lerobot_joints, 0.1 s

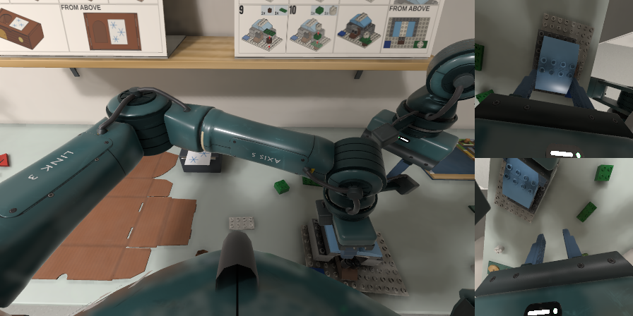R joints 110 71 -99 125 -80 95 -76, 356 -289 157, 1 -1 -100, 78 63 0, 35. L joints 88 -13 -93 97 -96 71 15, 258 -210 80, -3 -30 -95, -100 10 0, 63. Torso joints 305. Base. Head 0 46. Camera 109 2 455, 70 0 -72, 0 -100 0
{"right_j1.pos": 109.7, "right_j2.pos": 71.3, "right_j3.pos": -98.9, "right_j4.pos": 125.0, "right_j5.pos": -79.9, "right_j6.pos": 94.8, "right_j7.pos": -75.7, "right_grip.pos": 32, "left_j1.pos": 88.3, "left_j2.pos": -13.0, "left_j3.pos": -92.9, "left_j4.pos": 96.7, "left_j5.pos": -96.4, "left_j6.pos": 70.7, "left_j7.pos": 15.1, "left_grip.pos": 57, "t1.pos": 305.3, "forward.pos": 0.0, "left.pos": 0.0, "turn_left.pos": 0.0, "pan.pos": 0.0, "tilt.pos": 45.8}

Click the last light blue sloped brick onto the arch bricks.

{"right_j1.pos": 109.8, "right_j2.pos": 71.3, "right_j3.pos": -98.8, "right_j4.pos": 124.7, "right_j5.pos": -79.7, "right_j6.pos": 95.0, "right_j7.pos": -75.9, "right_grip.pos": 32, "left_j1.pos": 87.9, "left_j2.pos": -13.5, "left_j3.pos": -93.9, "left_j4.pos": 96.1, "left_j5.pos": -96.6, "left_j6.pos": 70.7, "left_j7.pos": 15.0, "left_grip.pos": 48, "t1.pos": 303.9, "forward.pos": 0.0, "left.pos": -0.1, "turn_left.pos": 0.0, "pan.pos": -0.1, "tilt.pos": 45.8}
